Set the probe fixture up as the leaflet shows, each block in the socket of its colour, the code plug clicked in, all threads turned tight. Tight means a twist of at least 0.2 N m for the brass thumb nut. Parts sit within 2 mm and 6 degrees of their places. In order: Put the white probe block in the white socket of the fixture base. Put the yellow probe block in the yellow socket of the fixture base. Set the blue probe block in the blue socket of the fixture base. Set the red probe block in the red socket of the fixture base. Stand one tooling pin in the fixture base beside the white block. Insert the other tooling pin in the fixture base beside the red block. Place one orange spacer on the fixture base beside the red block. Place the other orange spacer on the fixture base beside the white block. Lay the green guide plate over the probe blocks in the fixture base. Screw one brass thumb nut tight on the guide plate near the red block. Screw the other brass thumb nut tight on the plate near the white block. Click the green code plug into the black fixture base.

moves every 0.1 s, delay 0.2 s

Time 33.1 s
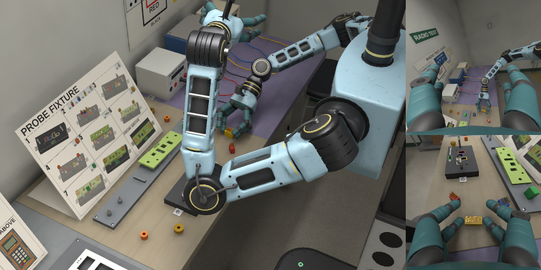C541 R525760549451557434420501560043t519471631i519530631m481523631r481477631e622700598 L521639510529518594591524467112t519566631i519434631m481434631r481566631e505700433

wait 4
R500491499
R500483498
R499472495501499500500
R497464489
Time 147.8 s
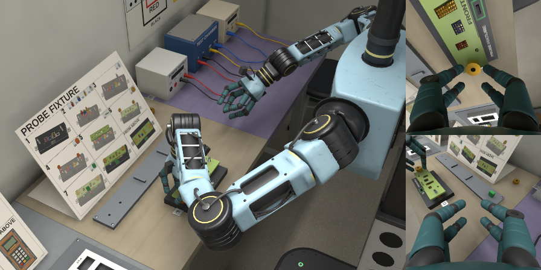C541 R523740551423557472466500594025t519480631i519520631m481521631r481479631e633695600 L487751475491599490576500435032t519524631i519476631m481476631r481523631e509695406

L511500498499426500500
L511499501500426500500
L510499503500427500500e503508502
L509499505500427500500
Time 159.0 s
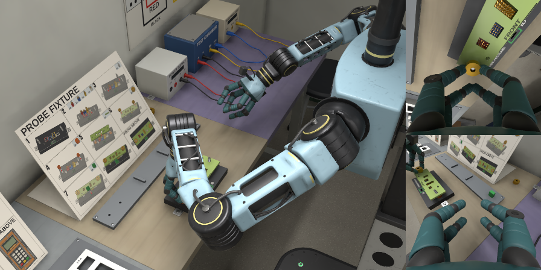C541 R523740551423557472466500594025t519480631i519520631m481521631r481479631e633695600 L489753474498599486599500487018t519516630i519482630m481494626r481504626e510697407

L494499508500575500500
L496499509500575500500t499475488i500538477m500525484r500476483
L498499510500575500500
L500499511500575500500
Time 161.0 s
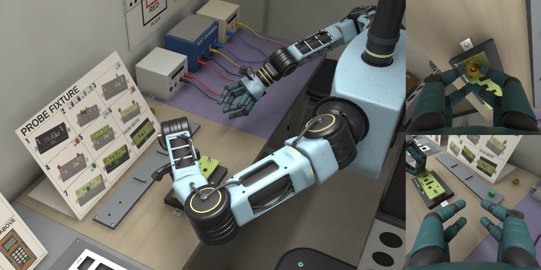C541 R523740551423557472466500594025t519480631i519520631m481521631r481479631e633695600 L494753480512599507451500587018t518517630i519483630m481494627r481504627e508687404

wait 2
L501499499i501534480m500521487
Lt500488496i500519492m500511494r500489494
L501498499t500499500i500499500m500501500r500501500
L501497499t500502500i500498500m500498500r500502500
L501497499t500504500i500496500m500496500r500504500
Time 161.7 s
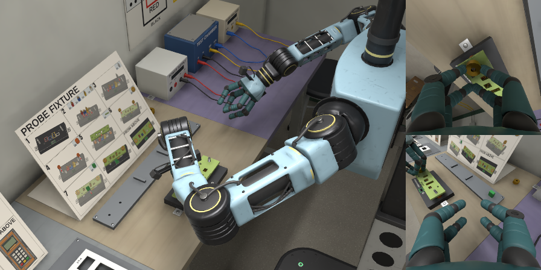C541 R523740551423557472466500594025t519480631i519520631m481521631r481479631e633695600 L494753480512599506454500589019t519518631i519482630m481493627r481504627e508687404

L500497501500487500500t500506499i500494500m500490501r500511501
L498498503500465500500t500506500i500494500m500488503r500514503
L495499505500445500500t500503500i500497500m500489503r500513503
L493499505500433500500m500492502r500509502
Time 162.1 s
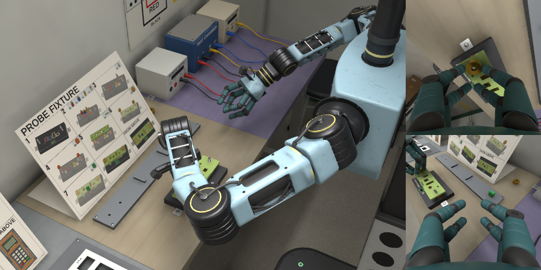C541 R523740551423557472466500594025t519480631i519520631m481521631r481479631e633695600 L494752481511599508443500582032t519524630i519476631m481485628r481514628e508687403

L492499505500428500500t500499500m500495501r500506501
L492500503501426500500m500496501r500504501
L491499501501425500500e501500499
L491499498501425500500
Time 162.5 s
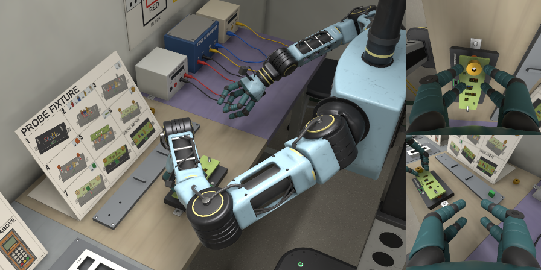C541 R523740551423557472466500594025t519480631i519520631m481521631r481479631e633695600 L491752482502599513402500519033t519524631i519475631m481478630r481523630e509688402

L491499496500425500500
L492500494500425500500
L493500493500425500500
L495499492500425500500
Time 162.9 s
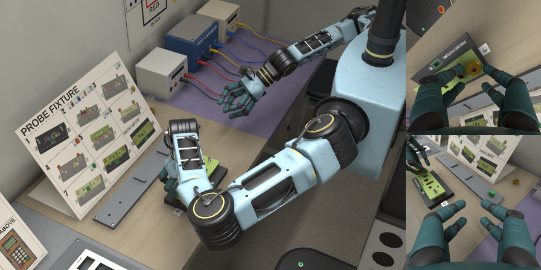C541 R523740551423557472466500594025t519480631i519520631m481521631r481479631e633695600 L487752481492599511420500440033t519524631i519475631m481476631r481524631e509688402

L497499490500425500500
L499499489500425501500
L501500489500426501500e498506508
L503500490500426501500
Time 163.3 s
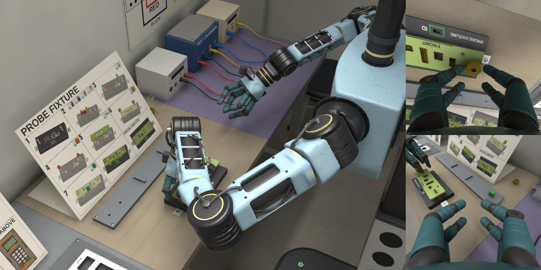C541 R523740551423557472466500594025t519480631i519520631m481521631r481479631e633695600 L486752479487599502481500402033t519524631i519475631m481476631r481524631e509690403

L505499491500425501500
L507499492500425500500
L509500493500425500500
L510500494500425500500
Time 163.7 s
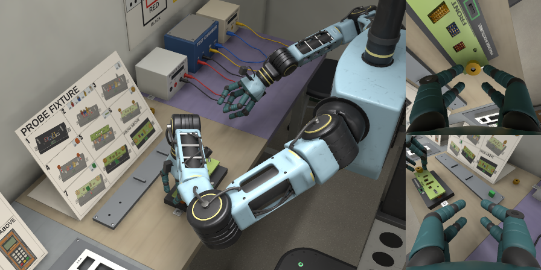C541 R523740551423557472466500594025t519480631i519520631m481521631r481479631e633695600 L486752476489599492560500420033t519524631i519475631m481476631r481524631e509693405

L511500496500426500500
L511499499500426500500e502508504
L511499501499426500500e502508504
L510499503499425500500e503508502
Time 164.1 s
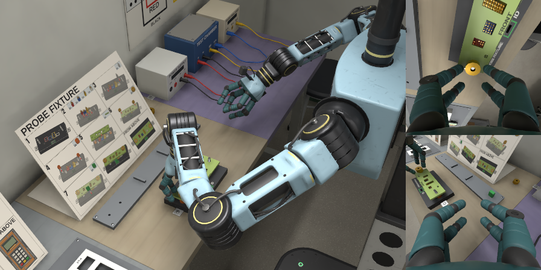C541 R523740551423557472466500594025t519480631i519520631m481521631r481479631e633695600 L490752474501599487600500501033t519524631i519475631m481476631r481524631e510697407

L510500505499425500500e504509501
L508500507500425500500
L506500506500438500500
L504499504500460500500
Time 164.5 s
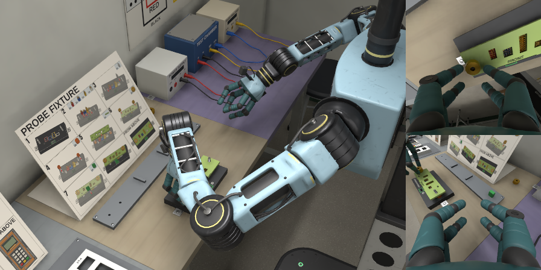C541 R523740551423557472466500594025t519480631i519520631m481521631r481479631e633695600 L493752475510599490573500568033t519524631i519475631m481476631r481524631e511699408

hold
hold
hold
hold
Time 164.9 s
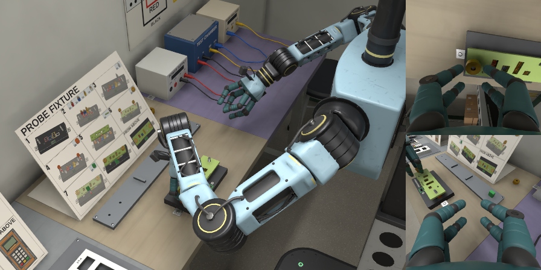C541 R523740551423557472466500594025t519480631i519520631m481521631r481479631e633695600 L494752477513599495537500593033t519524631i519475631m481476631r481524631e512701407

L501500499
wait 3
L501500499
hold
hold
L501500499t500490500i500510500m500505500r500496500
L501501499
L501502500t500496500i500504500m500505500r500496500
L501502499t500502500i500499500m500505500r500496500
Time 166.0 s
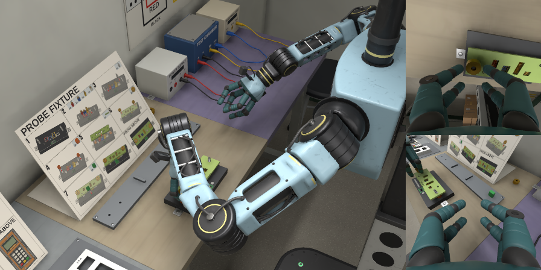C541 R523740551423557472466500594025t519480631i519520631m481521631r481479631e633695600 L494752476513599495536500593025t519520631i519479631m481478631r481522631e512701407

Lm500505500r500496500
L500501499500504500500r500496500
L499500497500523500500t500495498i500507498m500506498r500494498
L497500494500545500500t500483494i500524490m500521490r500479490
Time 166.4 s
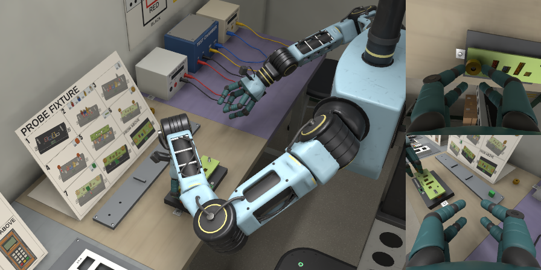C541 R523740551423557472466500594025t519480631i519520631m481521631r481479631e633695600 L494753476513599495536500593025t519521631i519480631m481483631r481518631e512701407

L495500493500562500500t500474488i500537479m500534479r500466480
L493499493500571500500t500472485i500540474m500533476r500467477
L492499495500574500500t500472486i500540474m500527480r500473481
L491499497500575500500t500473486e494488500
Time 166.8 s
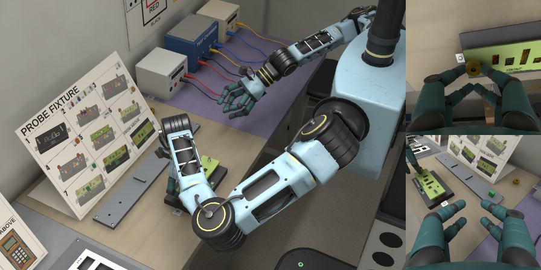C541 R523740551423557472466500594025t519480631i519520631m481521631r481479631e633695600 L493753475510599490569500573019t519518630i519482630m481495626r481506626e511700407

L491499499500575500500
L491499501500575500500
L492499504500575500500
L493499505500575500500
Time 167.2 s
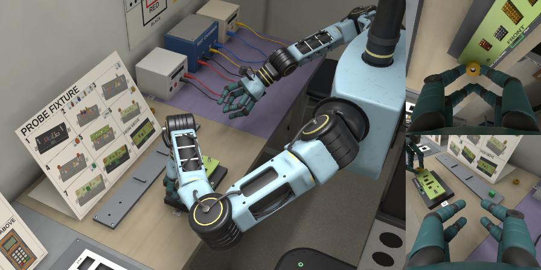C541 R523740551423557472466500594025t519480631i519520631m481521631r481479631e633695600 L490753473500599486600500498018t519517630i519482630m481496626r481505626e510697407

L494499507500575500500
L496499509500575500500
L499499510500575500500
L501499510500575500500
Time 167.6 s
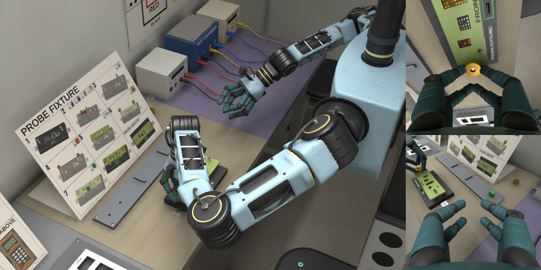C541 R523741551423557472466500594025t519480631i519520631m481521631r481479631e633695600 L486753475489599491566500425018t518517630i519482630m481496626r481505626e509694405

L503499510500575500500e499489494
L505499510500575500500
L508499509500575500500
L510499507500575500500
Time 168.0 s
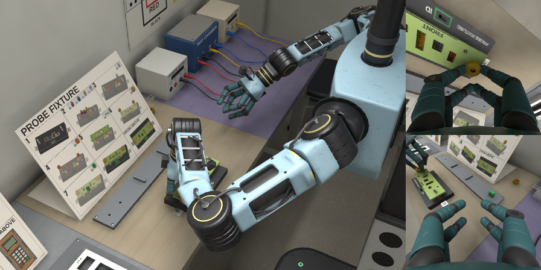C541 R523741551423557472466500594025t519480631i519520631m481521631r481479631e633695600 L485753479486599502488500401018t518517630i519482630m481496626r481505626e509691403

L511499506500575500500
L512499504500575500500
L513499501500575500500
L513499499500575500500
